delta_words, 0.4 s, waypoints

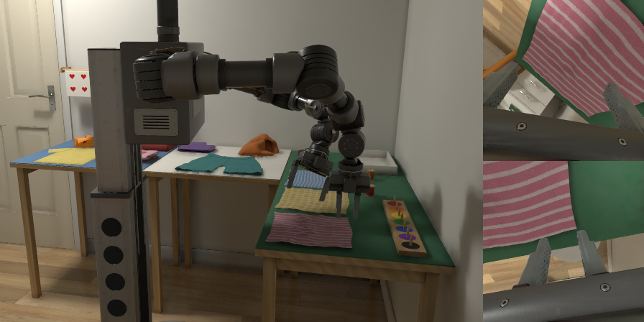R 309 471 1229, 0 100 0, 98 0 -19, 35. L 215 461 1406, -32 84 -44, 91 41 12, 110. Base. Camera 1332, 0 25 97, 100 -1 0

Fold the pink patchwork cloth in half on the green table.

R right 0 L right 73 up 16 away 15 tipaway 15 cw 17 tipright 17 B500500500
